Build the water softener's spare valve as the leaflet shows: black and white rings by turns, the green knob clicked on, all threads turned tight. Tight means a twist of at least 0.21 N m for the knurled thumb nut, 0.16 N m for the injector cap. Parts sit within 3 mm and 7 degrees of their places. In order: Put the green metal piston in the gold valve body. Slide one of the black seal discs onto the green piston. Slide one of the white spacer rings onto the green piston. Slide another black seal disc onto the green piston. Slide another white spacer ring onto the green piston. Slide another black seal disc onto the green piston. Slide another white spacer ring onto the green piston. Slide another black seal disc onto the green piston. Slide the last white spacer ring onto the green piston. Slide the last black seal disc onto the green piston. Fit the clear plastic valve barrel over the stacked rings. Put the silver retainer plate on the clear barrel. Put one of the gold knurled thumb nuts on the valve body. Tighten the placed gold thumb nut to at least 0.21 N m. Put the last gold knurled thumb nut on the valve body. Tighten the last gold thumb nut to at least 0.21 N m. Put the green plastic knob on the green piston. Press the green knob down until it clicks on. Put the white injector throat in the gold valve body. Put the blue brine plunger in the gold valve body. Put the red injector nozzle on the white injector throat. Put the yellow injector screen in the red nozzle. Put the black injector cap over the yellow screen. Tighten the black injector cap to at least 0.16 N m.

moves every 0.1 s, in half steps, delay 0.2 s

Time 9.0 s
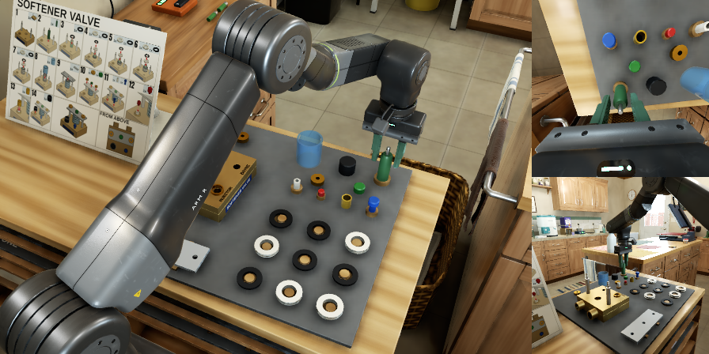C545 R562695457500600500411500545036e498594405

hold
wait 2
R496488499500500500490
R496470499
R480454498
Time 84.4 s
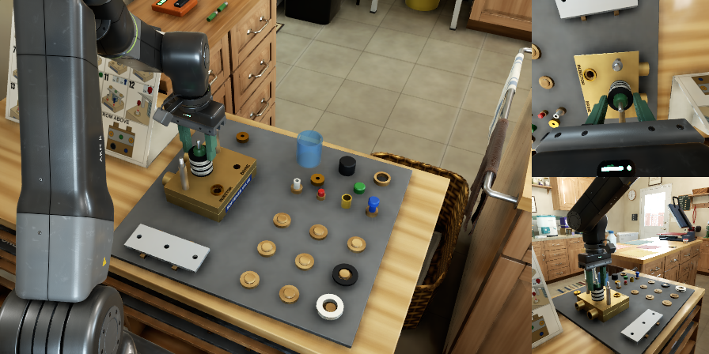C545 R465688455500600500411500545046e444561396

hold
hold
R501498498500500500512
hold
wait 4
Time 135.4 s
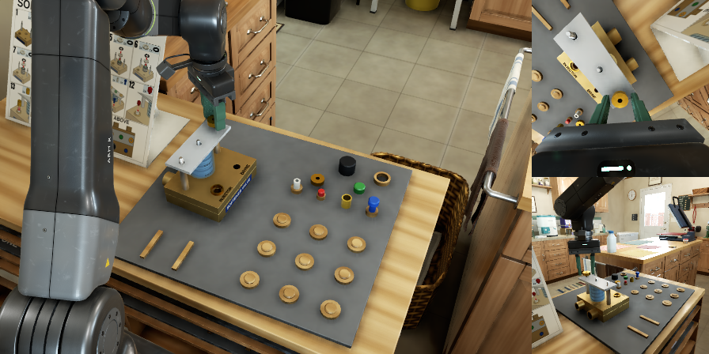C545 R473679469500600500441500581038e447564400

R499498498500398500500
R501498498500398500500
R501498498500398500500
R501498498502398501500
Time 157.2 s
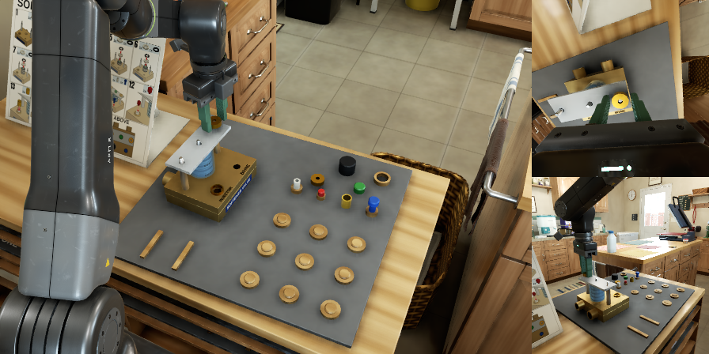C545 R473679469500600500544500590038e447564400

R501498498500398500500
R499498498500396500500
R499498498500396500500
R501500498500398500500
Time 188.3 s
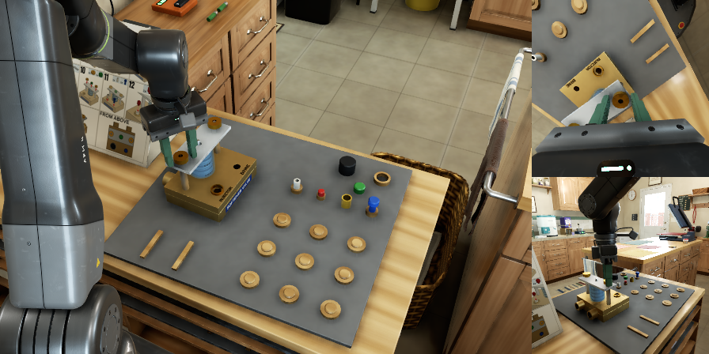C545 R458679442500600500425500434038e440552382

R501498498500398500500
R501500498500398500500
R501500498500398500500
R499498498500396500500
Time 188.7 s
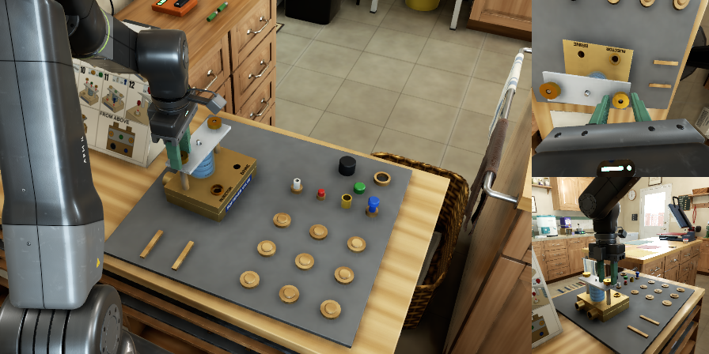C545 R458679442500600500494500400038e440552382

R499498498502396501500
R501498498502398501500
R501498498500406500500
R501498498500442500500
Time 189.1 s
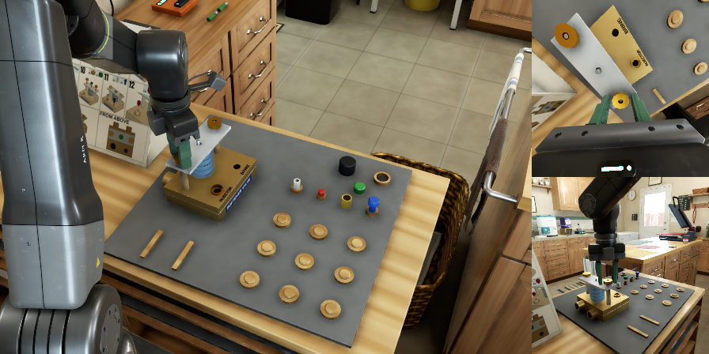C545 R458679442500600500566500425038e440552382

R501500498500480500500
hold
hold
R501498498500500500481
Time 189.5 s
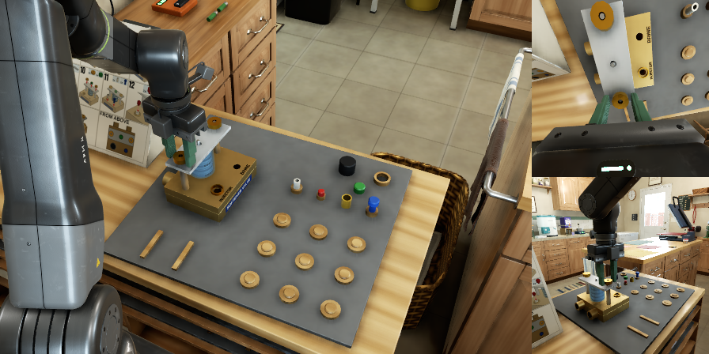C545 R458679442500600500583500445038e440552382

hold
hold
hold
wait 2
R499498498502508501500
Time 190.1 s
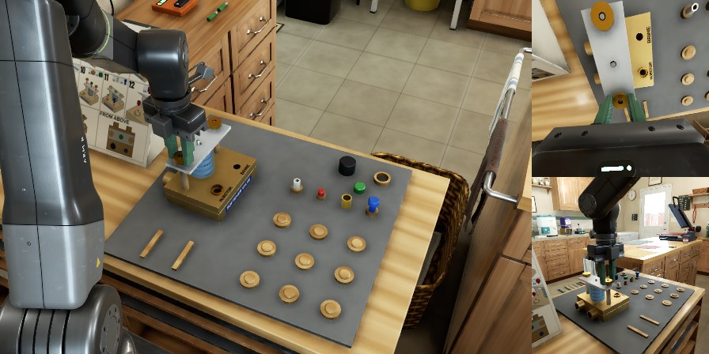C545 R458679442500600499584500445027e440552382

R499498498502544501500
R499498498500582500500
R499498498500598500500
R499498498500602500500
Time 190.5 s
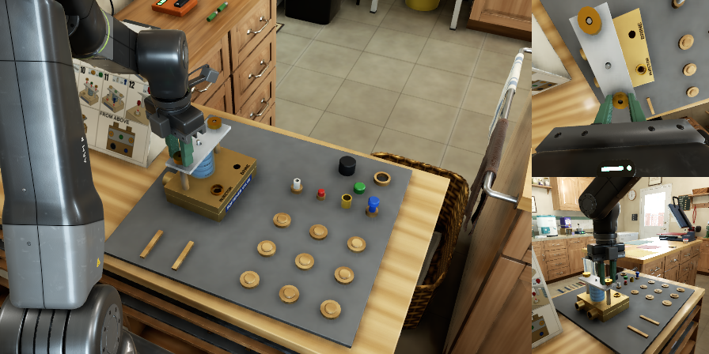C545 R458679442500600500561500421027e440552382

R499498498500604500500
R499498498500604500500
R498498499500602500500
R498498499500602500500
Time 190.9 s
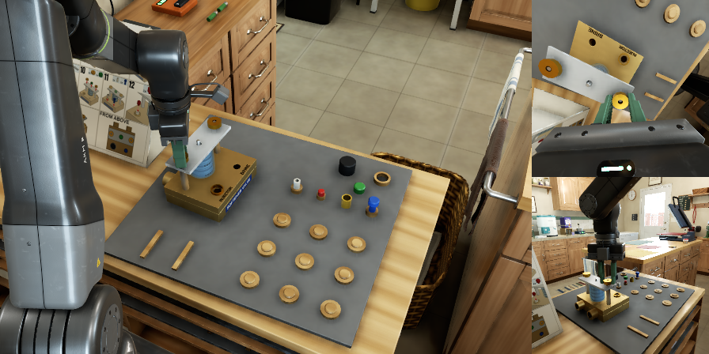C545 R459679442500600500478500402027e440552382

R498498499500602500500
R500498500500602500500
R500498500500604500500
R500498500500604500500
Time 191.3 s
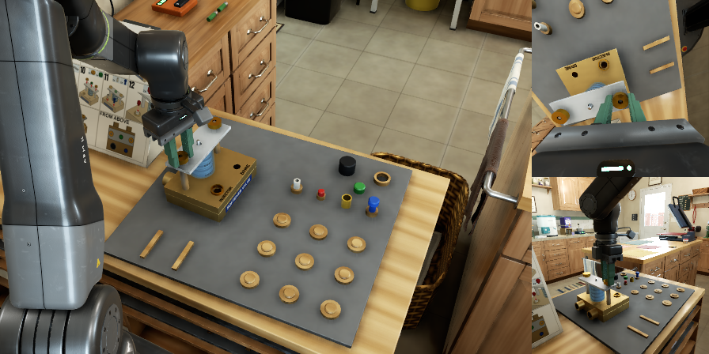C545 R458679441500600500421500438027e440552382

R500498500500602500500
R500500500500602500500
R500500500500602500500
R500500500500602500500
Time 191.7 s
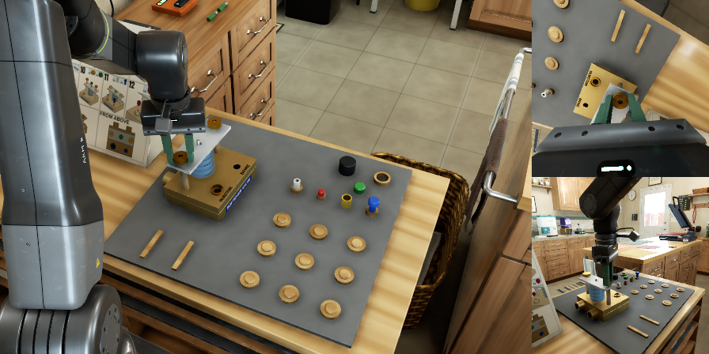C545 R458679441500600500401500512027e440552382

R500500500500604500500
R502500501500604500500
R502500501500602500500
R502500501500602500500
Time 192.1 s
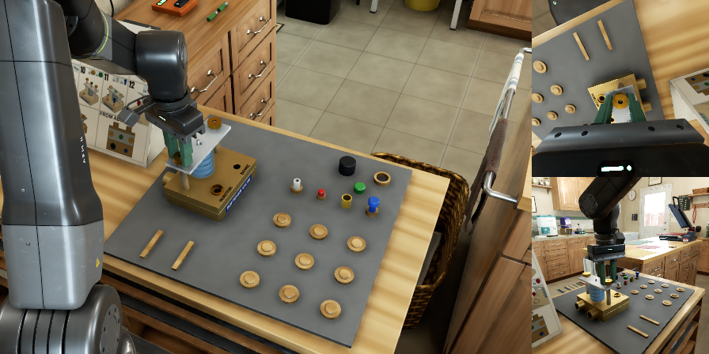C545 R458679442500600500439500579027e440552382

R502500501500602500500
R502500499500602500500
R502500499500604500500
R502500499500604500500
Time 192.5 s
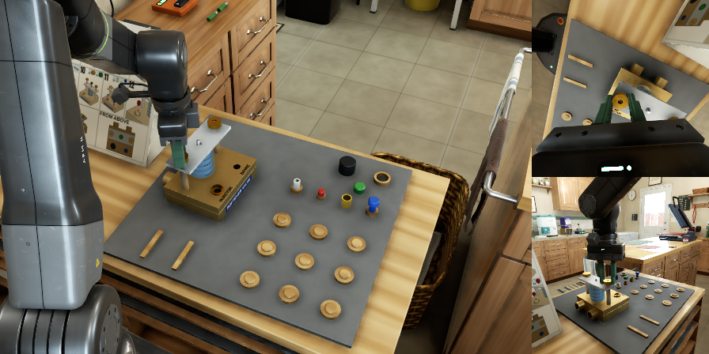C545 R458679442500600500512500599027e440552382

R502500499500602500500
R502500499500602500500
R502500499500604500500
R501500498501596498500
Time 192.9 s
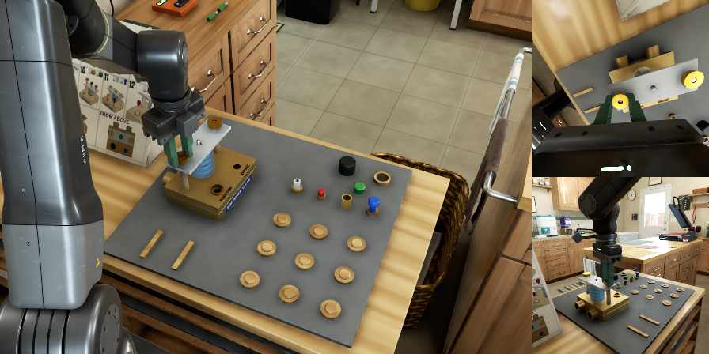C545 R458679442500600500579500562027e440552382

R501500498501558498500
R501500496500520500500
hold
hold
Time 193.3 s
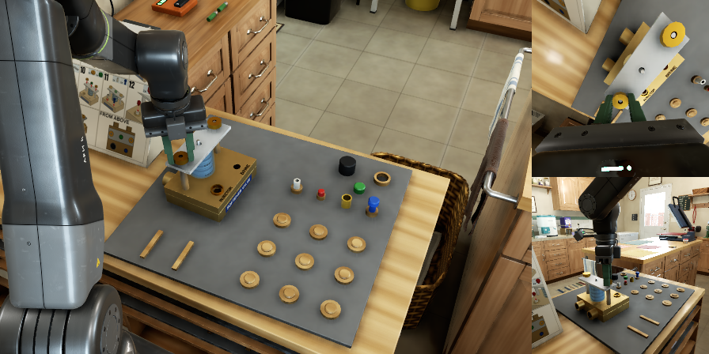C545 R458679442500600500598500520027e440552382

R501500496500500500511
hold
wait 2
R501498498
hold
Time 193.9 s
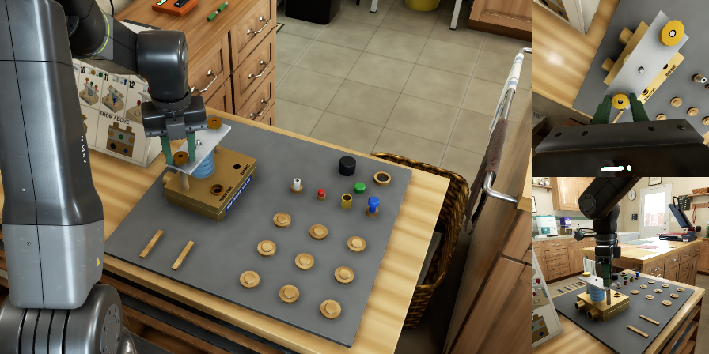C545 R458679442500600500598500520038e440552382

R500498500500476500500
R501498498500434500500
R501498498500406500500
R501498498500398500500
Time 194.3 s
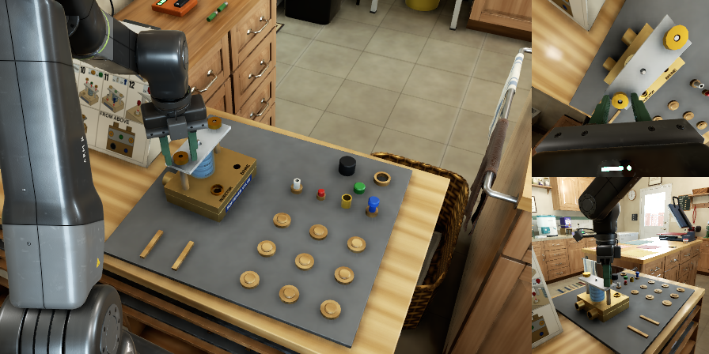C545 R458679442500600500591500542038e440552382

R499500498502398501500
R499500498502398501500
R501498498500398500500
R501498498500398500500
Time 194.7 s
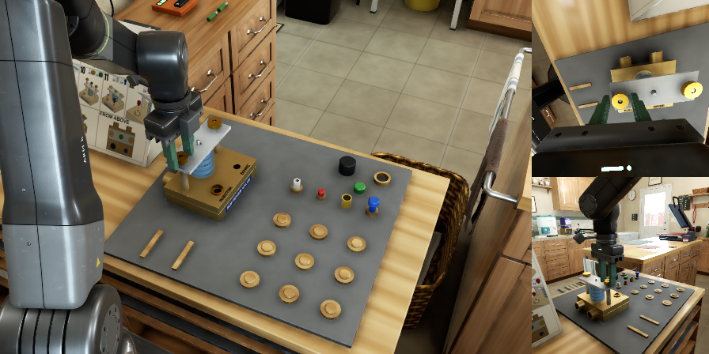C545 R458679442500600500525500597038e440552382

R501498498500398500500
R501498498500398500500
R501500498500398500500
R501500498500396500500
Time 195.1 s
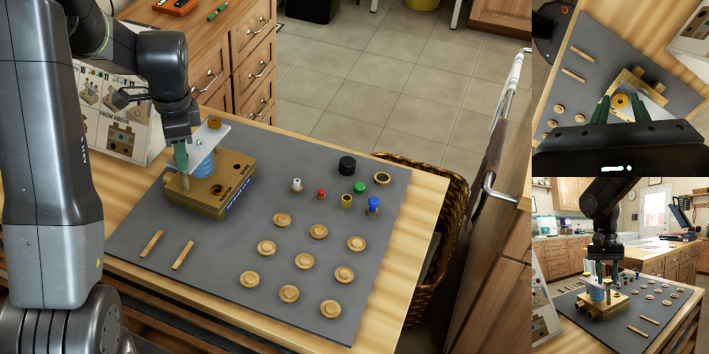C545 R458679442500600500459500591038e440552382

R501498498500396500500
R501498498500398500500
R501498498500398500500
R499500498500398500500
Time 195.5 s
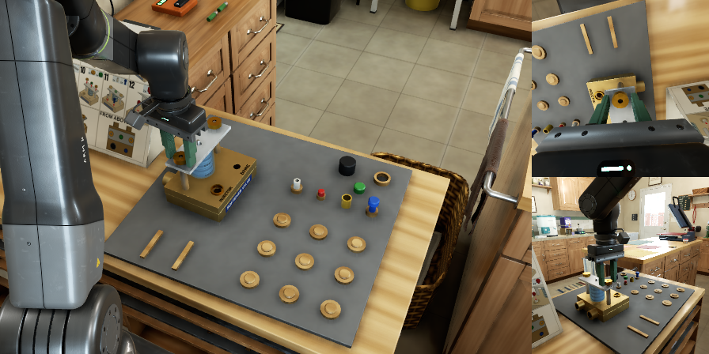C545 R458679442500600500403500525038e440552382

R499500498500398500500
R501498498500398500500
R501498498500398500500
R501498498502396501500
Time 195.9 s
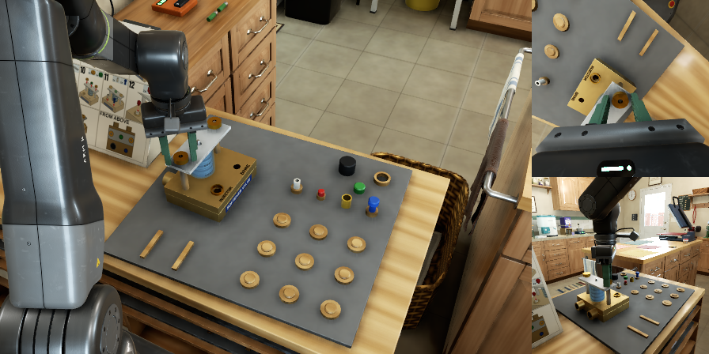C545 R458679442500600500413500450038e440552383

R501500498502396501500
R501498498500398500500
R501498498501398498500
R501498498500398500500
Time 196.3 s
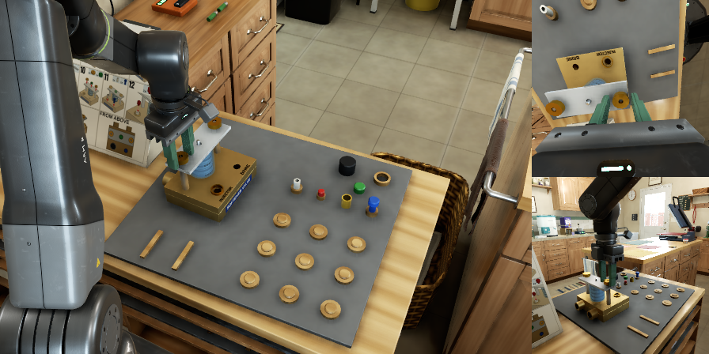C545 R458679442500600500465500406038e440552382

R499500498500398500500
R501500498500398500500
R501498498500398500500
R501498498500398500500
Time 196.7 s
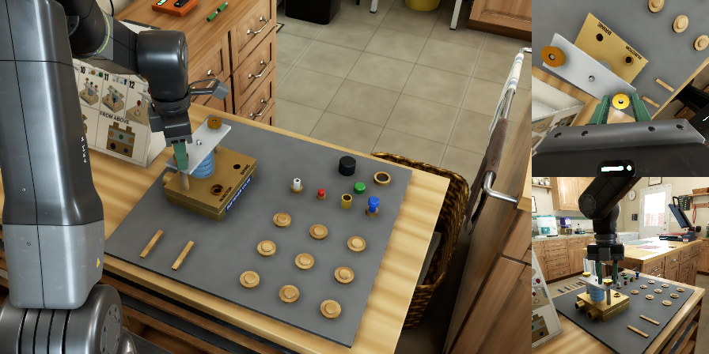C545 R458679442500600500541500409038e440552383

R499498498502420501500
R499500498502462501500
hold
R501498498500500500500
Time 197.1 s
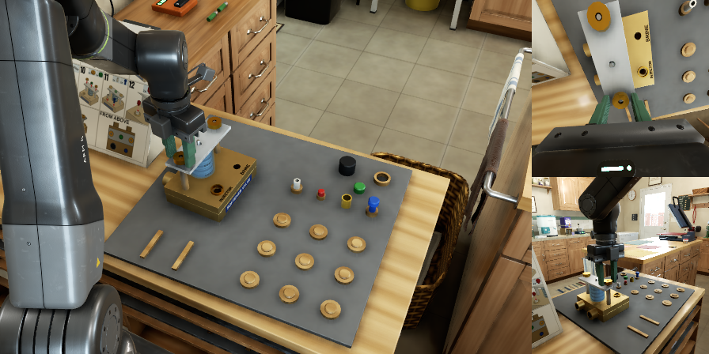C545 R458679442500600500584500445038e440552382

hold
R501498498500500500481
hold
hold
hold
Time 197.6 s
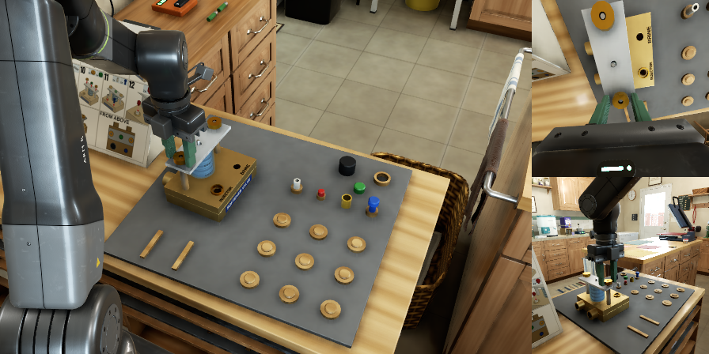C545 R458679442500600500584500445027e440552382

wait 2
R501500498500524500500
R501500498500566500500
R501500498500594500500
R501500498500600500500
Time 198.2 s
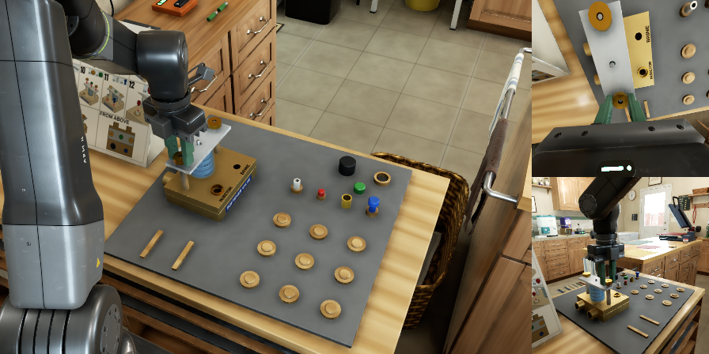C545 R458679442500600500568500427027e440552382

R499500498500602500500
R499500498500604500500
R499500498500602500500
R500500500500602500500
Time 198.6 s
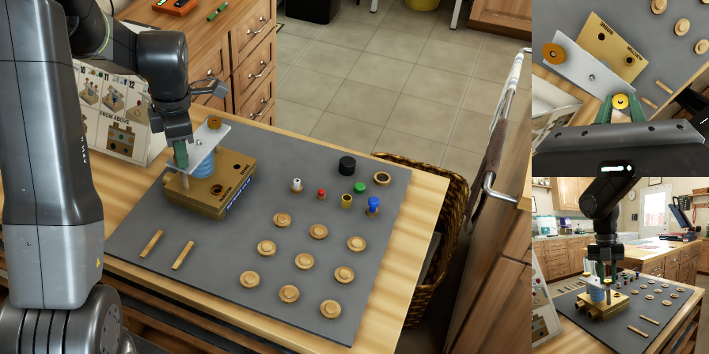C545 R458679442500600500497500400027e440552382

R500500500500602500500
R500500500500602500500
R500500500500604500500
R500500500500604500500
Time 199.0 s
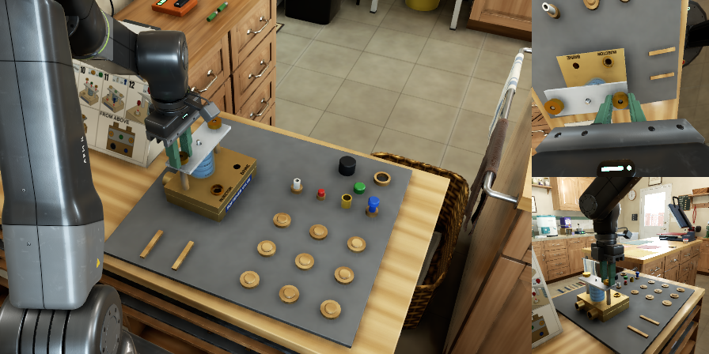C545 R458679442500600500428500431027e440552382

R500500500500602500500
R500500500500602500500
R500500500500602500500
R500500500500602500500
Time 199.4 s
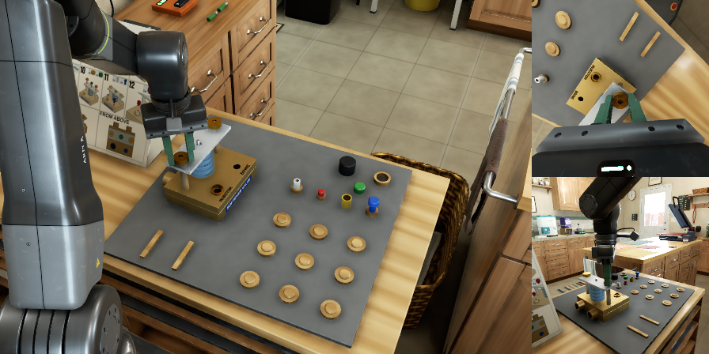C545 R458679442500600500400500492027e440552382

R500500500500604500500
R500500500500604500500
R500500500500602500500
R502500501500602500500
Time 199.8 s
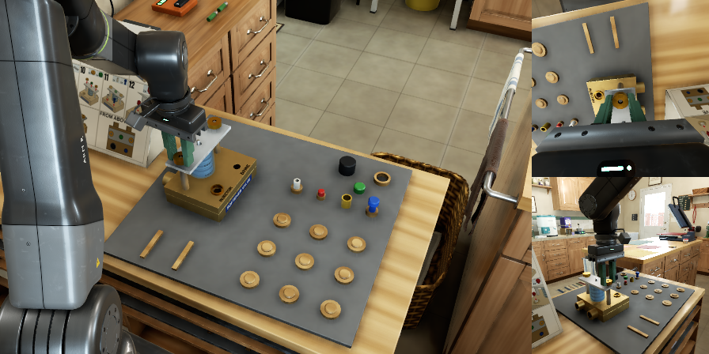C545 R458679442500600500431500572027e440552382

R502500501500602500500
R502500499500604500500
R502500499500604500500
R502500499500602500500
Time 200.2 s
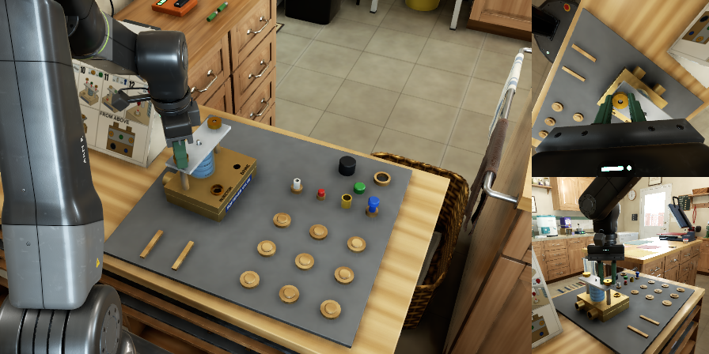C545 R458679442500600500502500600027e440552383

R502500499500602500500
R501500498500602500500
R501500498500602500500
R501500498500604500500
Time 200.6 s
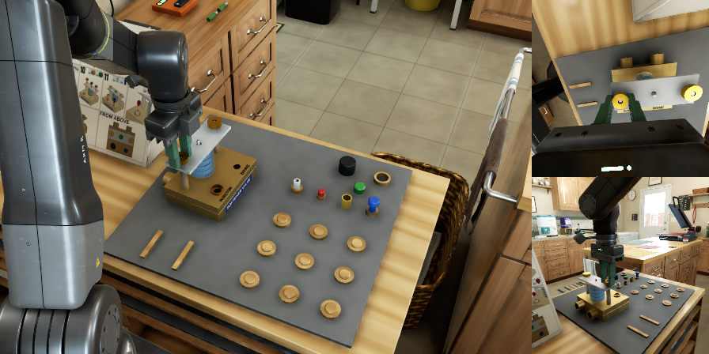C545 R458679442500600500572500569027e440552383

R501500498500580500500
R501500498500538500500
hold
hold
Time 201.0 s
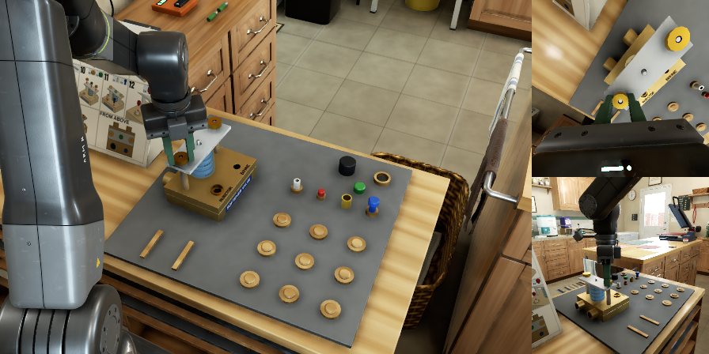C545 R458679442500600500598500521027e440552382

R501500498500500500511
hold
hold
hold
R501498498500492500500
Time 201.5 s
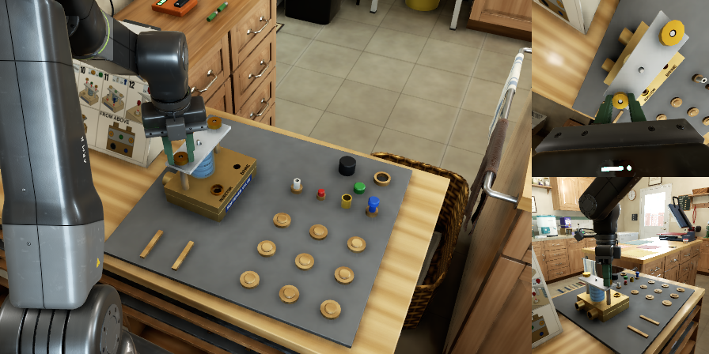C545 R458680442500600500598500520038e440552383

R501498498500456500500
R501498498500418500500
R501500498500400500500
R501500498500398500500
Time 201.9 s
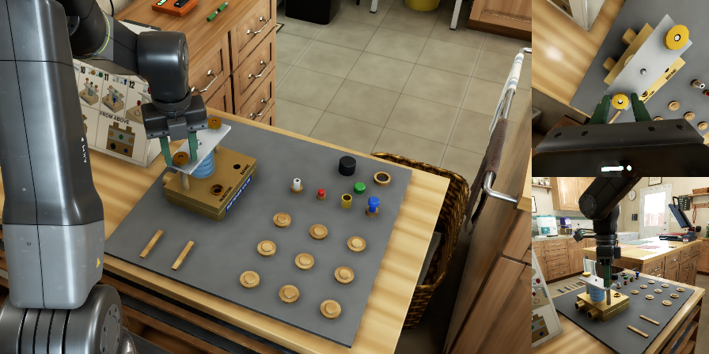C545 R458680442500600500591500542038e440552383

R501498498500398500500
R499498498500398500500
R499498498502398501500
R501498498502396501500
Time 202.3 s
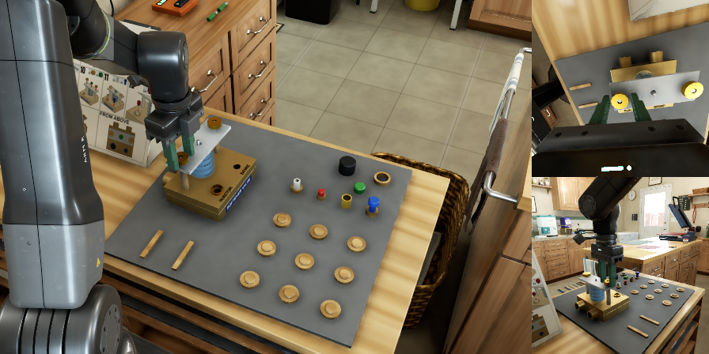C545 R458680442500600500535500594038e440552383

R501498498500396500500
R501500498500398500500
R501500498500398500500
R501498496500398500500
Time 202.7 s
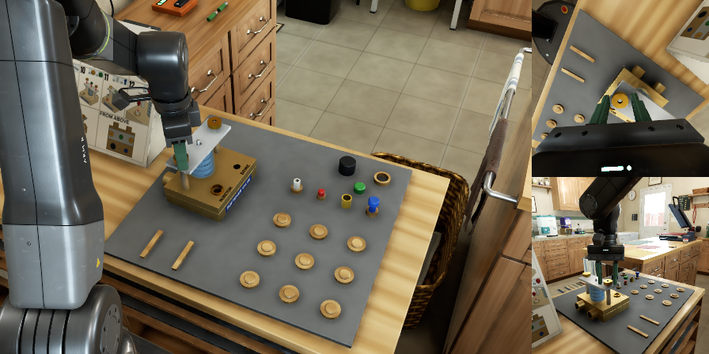C545 R458679442500600500458500591038e440552383

R501498498500398500500
R501498498500398500500
R499500498500398500500
R499500498500396500500
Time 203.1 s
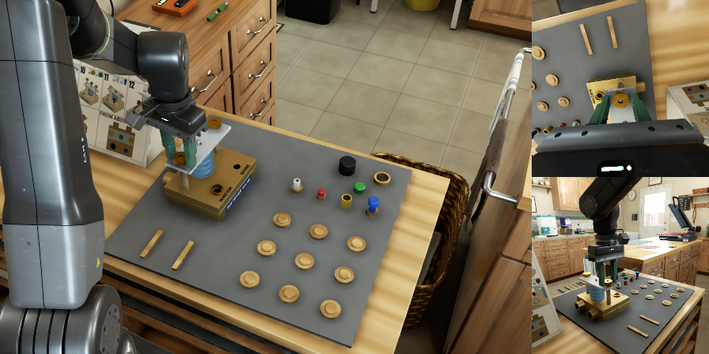C545 R458680442500600500406500535038e440552383

R501498498500396500500
R501498498500398500500
R501498498502398501500
R501500498502398501500
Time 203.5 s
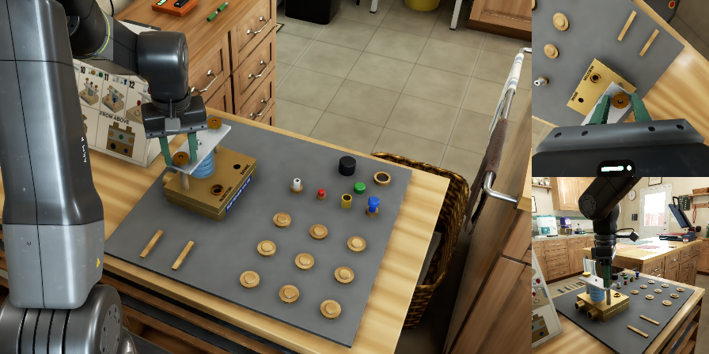C545 R458680442500600499409500458038e440552383

R501498498501398498500
R501498498501398498500
R499498498500398500500
R501500498500398500500
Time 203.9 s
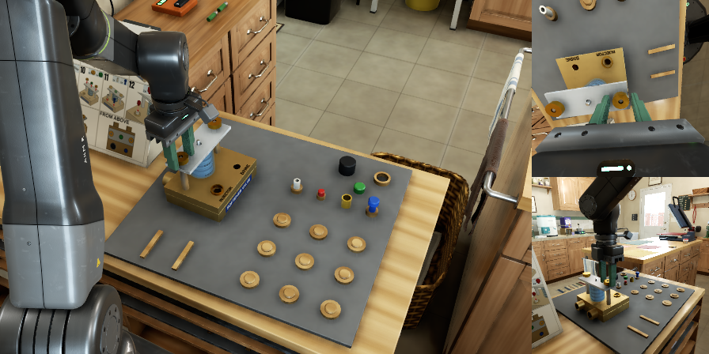C545 R458679442500600500465500406038e440552383

R501500498500396500500
R501498498500396500500
R501498498500398500500
R501498498500406500500
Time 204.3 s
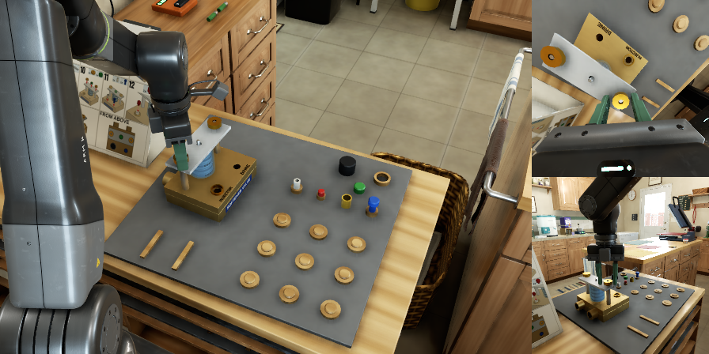C545 R458680442500600500542500409038e440552383

R499500498500442500500
R499500498500480500500
R501498498
hold
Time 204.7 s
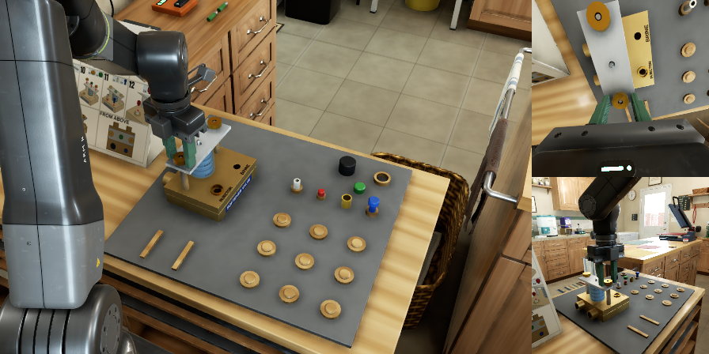C545 R458680442500600500583500445038e440552383

R501498498502500501481
hold
R501498498500500500500
hold
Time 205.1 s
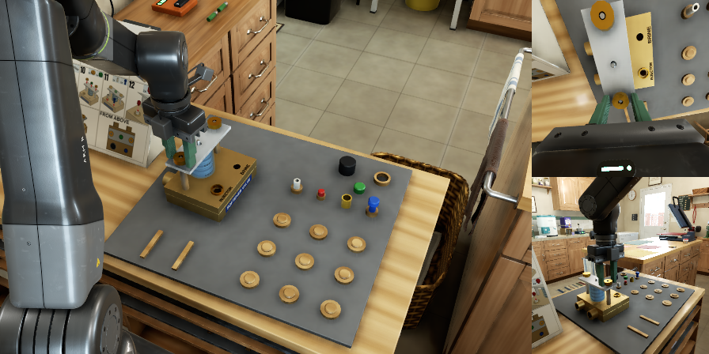C545 R458680442500600500584500445037e440552382

hold
hold
R501500498500508500500
R501500498500544500500
R499500498500582500500
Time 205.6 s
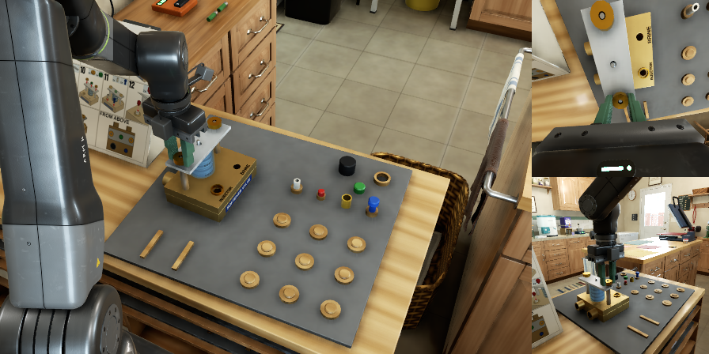C545 R458680442500600500579500439027e440552383

R499500498500598500500
R499500498500602500500
R499500498500604500500
R499500498500604500500
